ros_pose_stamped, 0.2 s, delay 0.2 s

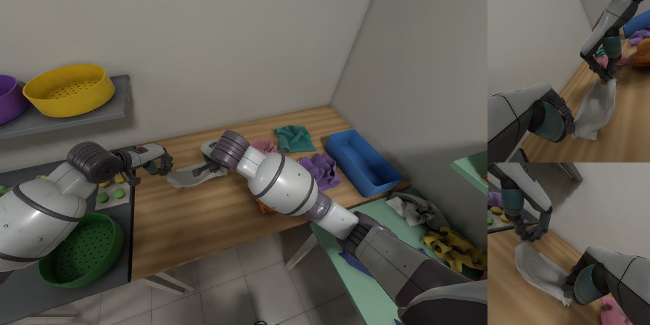R 605 51 114, 6 2 -100, 94 35 6, 0, tips 20 54 153, 31 63 155, 5 58 152. L 610 238 119, 11 -5 -99, -87 48 -12, 0, tips 25 -57 152, 30 -75 153, 8 -66 156. Base. Head -7 51. Camera 156 -9 694, 62 -8 -78, -12 -99 0
right_pose: {position: {x: 0.6048, y: 0.0507, z: 0.1137}, orientation: {x: 0.570, y: 0.821, z: 0.026, w: 0.016}}
right_gripper: {position: 0.0000}
right_thumb: {thumb_x: 0.0199, thumb_y: 0.0540, thumb_z: 0.1527}
right_index: {index_x: 0.0305, index_y: 0.0628, index_z: 0.1550}
right_middle: {middle_x: 0.0053, middle_y: 0.0578, middle_z: 0.1521}
left_pose: {position: {x: 0.6095, y: 0.2380, z: 0.1194}, orientation: {x: -0.510, y: 0.858, z: -0.048, w: 0.035}}
left_gripper: {position: 0.0000}
left_thumb: {thumb_x: 0.0245, thumb_y: -0.0566, thumb_z: 0.1517}
left_index: {index_x: 0.0302, index_y: -0.0754, index_z: 0.1533}
left_middle: {middle_x: 0.0079, middle_y: -0.0657, middle_z: 0.1557}
base: {forward: 0.0000, left: 0.0000, turn_left: 0.000}
head: {pan: -0.122, tilt: 0.894}

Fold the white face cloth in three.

right_pose: {position: {x: 0.6261, y: 0.0244, z: 0.1599}, orientation: {x: 0.553, y: 0.832, z: 0.041, w: 0.028}}
right_gripper: {position: 0.0001}
right_thumb: {thumb_x: 0.0261, thumb_y: 0.0871, thumb_z: 0.1362}
right_index: {index_x: 0.0280, index_y: 0.0372, index_z: 0.1428}
right_middle: {middle_x: 0.0067, middle_y: 0.0509, middle_z: 0.1478}
left_pose: {position: {x: 0.6329, y: 0.2212, z: 0.1634}, orientation: {x: -0.531, y: 0.845, z: -0.053, w: 0.042}}
left_thumb: {thumb_x: 0.0257, thumb_y: -0.0861, thumb_z: 0.1367}
left_index: {index_x: 0.0294, index_y: -0.0582, index_z: 0.1468}
left_middle: {middle_x: 0.0072, middle_y: -0.0512, middle_z: 0.1476}
base: {forward: -0.0001, left: 0.0001, turn_left: 0.000}
